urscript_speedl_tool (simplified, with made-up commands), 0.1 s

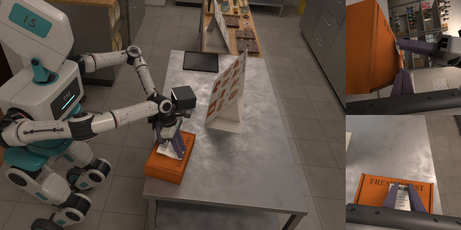R 85 928 797, 36 93 -12, -30 0 -95, 30. L -9 927 850, 15 13 -98, 2 -99 -12, 0. Base. Camera 1023, 3 67 74, 100 -5 0

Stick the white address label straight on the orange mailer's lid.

right: speedl(in_tool([-0.023, -0.006, 0.053, 0.00, 0.00, 0.00]), a=5)
right: rq_move(195)
left: speedl(in_tool([0.000, 0.000, 0.000, 0.00, 0.00, 0.00]), a=5)
left: rq_move(255)
set_base([0.000, 0.000, 0.00])
